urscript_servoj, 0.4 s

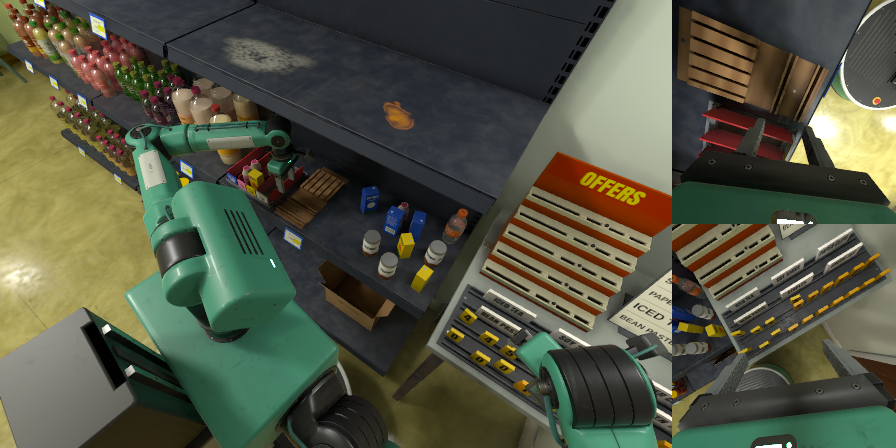R joints 133 85 -81 132 -73 113 -120, 357 -409 372, 41 -9 -91, -21 -98 0, 110. L joints 83 77 -79 120 90 -94 -28, 463 402 117, 0 0 -100, -94 -34 0, 56. Torso joints 442. Base. Camera 39 -248 916, 43 41 -81, 71 -70 2
servoj([2.3262, 1.4846, -1.4180, 2.3018, -1.2749, 1.9709, -2.0922]) # right
rq_move(0) # right
servoj([1.4413, 1.3513, -1.3757, 2.0965, 1.5793, -1.6445, -0.4838]) # left
rq_move(126) # left
set_torso([0.442])
set_base([0.000, 0.000, 0.0000])

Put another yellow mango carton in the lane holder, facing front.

servoj([2.3298, 1.4804, -1.4146, 2.2966, -1.2702, 1.9759, -2.0915]) # right
servoj([1.4802, 1.0654, -1.4034, 2.1051, 1.5750, -1.6660, -0.0379]) # left
set_torso([0.439])
set_base([0.000, 0.000, -0.0001])
